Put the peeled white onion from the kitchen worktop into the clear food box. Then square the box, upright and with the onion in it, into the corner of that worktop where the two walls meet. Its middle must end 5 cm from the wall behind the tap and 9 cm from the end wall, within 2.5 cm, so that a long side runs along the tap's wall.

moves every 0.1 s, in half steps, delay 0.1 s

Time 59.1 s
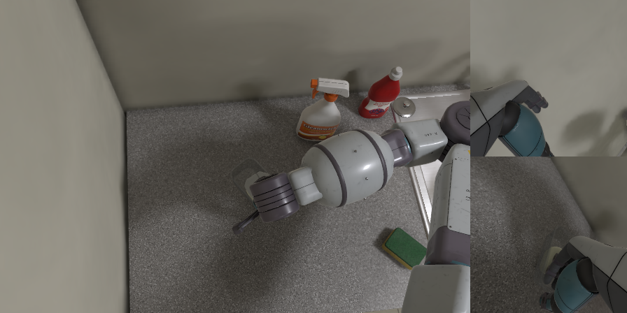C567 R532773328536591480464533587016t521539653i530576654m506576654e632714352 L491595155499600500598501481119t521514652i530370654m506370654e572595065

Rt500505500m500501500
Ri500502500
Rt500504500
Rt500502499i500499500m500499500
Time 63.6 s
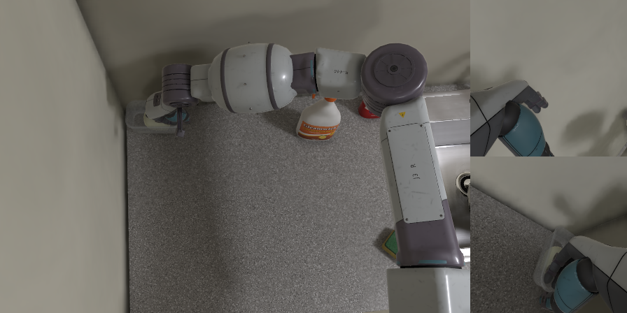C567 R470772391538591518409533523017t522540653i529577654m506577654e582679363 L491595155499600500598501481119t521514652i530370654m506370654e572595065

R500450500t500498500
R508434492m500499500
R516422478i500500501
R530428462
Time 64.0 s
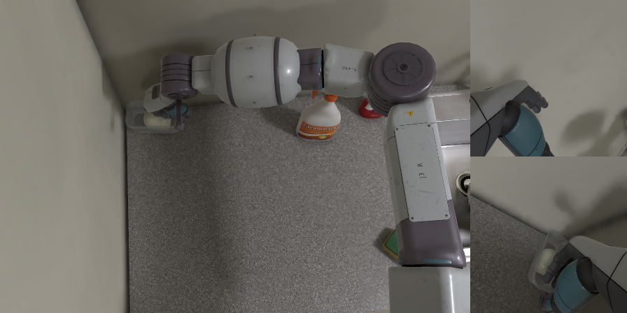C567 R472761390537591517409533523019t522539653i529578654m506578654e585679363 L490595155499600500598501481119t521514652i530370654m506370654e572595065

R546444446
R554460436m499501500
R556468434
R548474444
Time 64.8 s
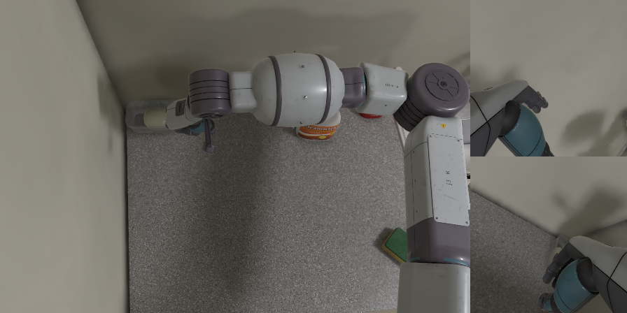C567 R488746370537591518409533524019t522538653i529578655m505579654e605694362 L491595155499600500598501481119t521514652i530370654m506370654e572595065

hold
hold
hold
hold
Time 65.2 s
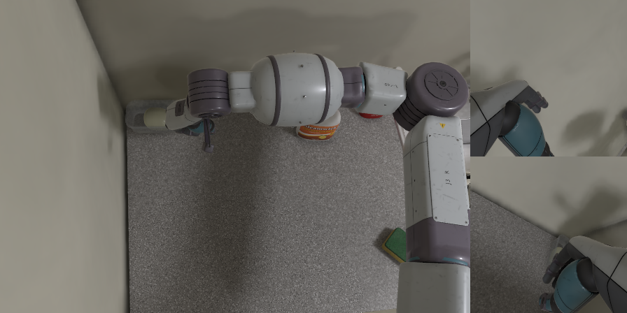C567 R488746370538591517409533524019t522538653i529578655m505579654e605693362 L490595155499600500598501481119t521514652i530370654m506370654e572595065

hold
hold
hold
hold
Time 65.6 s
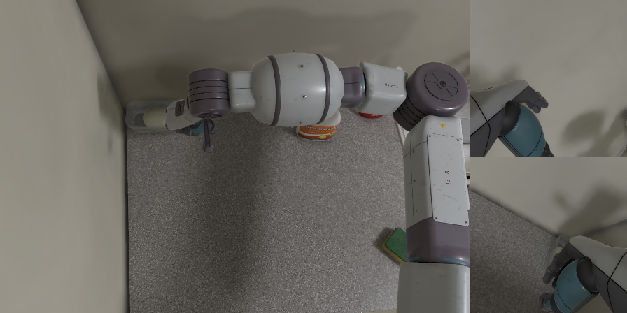C567 R488746370538591517409533524019t522538653i529578655m505579654e605693362 L490595155499600500598501481119t521514652i530370654m506370654e572595065

hold
hold
hold
hold
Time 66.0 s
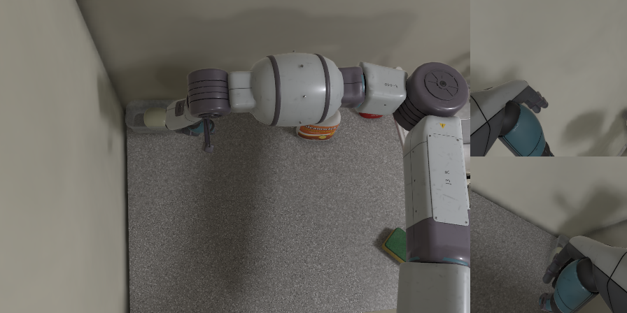C567 R488746370538591517409533524019t522538653i529578655m505579654e605693362 L491595155499600500598501481119t521514652i530370654m506370654e572595065

done
